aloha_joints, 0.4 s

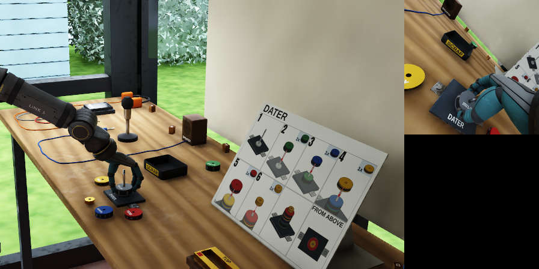R joints 64 13 26 108 12 26 -27, 445 -272 829, 0 0 -100, 93 -38 0, 37, tips 13 13 105, 20 62 106, 5 63 106. Torso joints 370. Base. Camera -382 -1380 1459, 67 67 -33, 71 -70 4
[1.125, 0.224, 0.458, 1.881, 0.208, 0.452, -0.479, 0.46, 0.013, 0.013, 0.105, 0.020, 0.062, 0.106, 0.005, 0.063, 0.106, 0.370, 0.000, 0.000, 0.000]

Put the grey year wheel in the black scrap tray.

[1.111, 0.132, 0.448, 1.738, 0.204, 0.674, -0.432, 0.28, 0.014, 0.025, 0.103, 0.019, 0.055, 0.105, 0.005, 0.056, 0.105, 0.370, 0.000, 0.000, 0.000]
